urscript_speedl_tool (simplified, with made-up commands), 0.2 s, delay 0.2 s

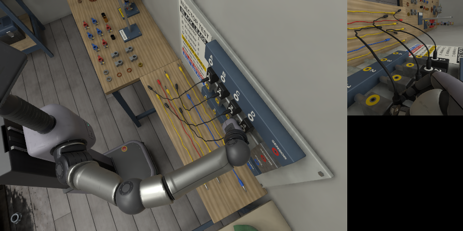R 170 692 222, 59 79 18, -46 14 88, 1, tips 14 30 104, 14 50 105, 6 37 53, -8 37 47. Base. Camera 1819, -8 92 38, 100 8 0

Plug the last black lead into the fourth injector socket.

speedl(in_tool([0.000, -0.001, 0.002, -0.57, -0.01, 0.42]), a=5)
rq_move(255)
set_thumb([-0.005, 0.000, 0.001])
set_index([0.000, -0.005, -0.005])
set_middle([0.000, 0.000, 0.000])
set_ring([0.000, 0.000, 0.000])
set_base([0.000, 0.000, 0.00])
